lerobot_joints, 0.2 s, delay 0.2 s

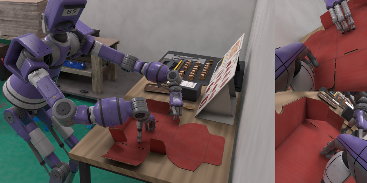R joints 87 26 -48 67 86 -81 -62, 584 -96 15, 2 2 -100, 2 100 2, 91, tips 14 -8 124, 21 98 126, 4 97 124, -12 99 122. L joints 91 24 -52 48 99 -60 -64, 670 108 4, 10 -22 -97, -39 89 -24, 31, tips 15 -15 107, 16 -78 108, 6 -44 74, -10 -40 66. Torso joints 375. Base. Camera 939 -1154 764, -31 85 -43, 93 36 4
{"right_j1.pos": 87.5, "right_j2.pos": 26.3, "right_j3.pos": -47.7, "right_j4.pos": 67.3, "right_j5.pos": 85.7, "right_j6.pos": -80.9, "right_j7.pos": -62.3, "right_grip.pos": 94, "right_thumb_x.pos": 14.3, "right_thumb_y.pos": -8.1, "right_thumb_z.pos": 123.9, "right_index_x.pos": 20.8, "right_index_y.pos": 97.8, "right_index_z.pos": 125.6, "right_middle_x.pos": 3.9, "right_middle_y.pos": 97.3, "right_middle_z.pos": 124.0, "right_ring_x.pos": -12.3, "right_ring_y.pos": 98.5, "right_ring_z.pos": 122.0, "left_j1.pos": 91.1, "left_j2.pos": 24.3, "left_j3.pos": -51.8, "left_j4.pos": 47.8, "left_j5.pos": 98.5, "left_j6.pos": -60.2, "left_j7.pos": -64.3, "left_grip.pos": 32, "left_thumb_x.pos": 14.9, "left_thumb_y.pos": -15.2, "left_thumb_z.pos": 107.0, "left_index_x.pos": 15.8, "left_index_y.pos": -78.2, "left_index_z.pos": 107.7, "left_middle_x.pos": 6.2, "left_middle_y.pos": -43.7, "left_middle_z.pos": 74.3, "left_ring_x.pos": -9.9, "left_ring_y.pos": -40.2, "left_ring_z.pos": 66.2, "t1.pos": 375.1, "forward.pos": 0.0, "left.pos": 0.0, "turn_left.pos": 0.0}

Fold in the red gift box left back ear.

{"right_j1.pos": 87.0, "right_j2.pos": 25.6, "right_j3.pos": -48.4, "right_j4.pos": 65.5, "right_j5.pos": 85.1, "right_j6.pos": -80.7, "right_j7.pos": -63.3, "right_grip.pos": 91, "right_thumb_x.pos": 15.0, "right_thumb_y.pos": -4.3, "right_thumb_z.pos": 124.8, "right_index_x.pos": 21.0, "right_index_y.pos": 98.0, "right_index_z.pos": 125.6, "right_middle_x.pos": 3.9, "right_middle_y.pos": 97.6, "right_middle_z.pos": 125.2, "right_ring_x.pos": -12.3, "right_ring_y.pos": 98.7, "right_ring_z.pos": 122.0, "left_j1.pos": 86.2, "left_j2.pos": 24.7, "left_j3.pos": -45.6, "left_j4.pos": 46.4, "left_j5.pos": 107.7, "left_j6.pos": -58.5, "left_j7.pos": -75.2, "left_grip.pos": 31, "left_thumb_x.pos": 16.3, "left_thumb_y.pos": -16.1, "left_thumb_z.pos": 106.7, "left_index_x.pos": 15.5, "left_index_y.pos": -78.2, "left_index_z.pos": 107.6, "left_middle_x.pos": 6.3, "left_middle_y.pos": -43.9, "left_middle_z.pos": 74.4, "left_ring_x.pos": -10.0, "left_ring_y.pos": -40.2, "left_ring_z.pos": 66.3, "t1.pos": 376.1, "forward.pos": 0.0, "left.pos": -0.2, "turn_left.pos": 0.0}
